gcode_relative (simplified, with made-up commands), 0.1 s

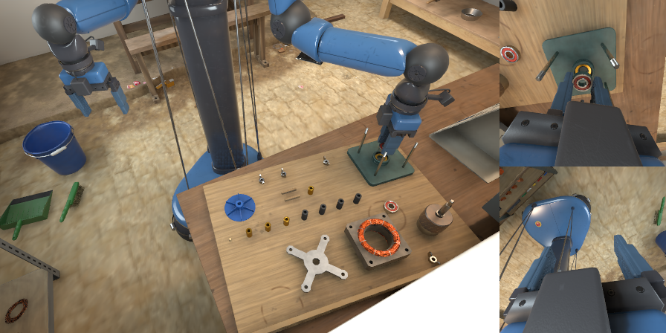R 216 -244 159, 0 0 -100, 0 -100 0, 94. L 337 478 88, 0 -1 -100, -100 10 0, 31. Base. Camera 812 155 635, -62 -3 -79, 3 100 -6

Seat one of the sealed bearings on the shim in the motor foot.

T2 G91 G1 X0.2 Y1.5 Z-0.7 A0.0 B0.0 C0.0 S25.0
